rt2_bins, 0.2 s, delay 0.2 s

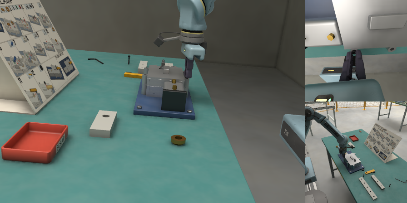R 488 -89 89, -1 -1 -100, 17 -99 1, 8. Base. Camera 571 902 317, 1 -95 -31, -100 -4 8

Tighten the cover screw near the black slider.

0 128 128 128 128 128 100 255 128 128 128
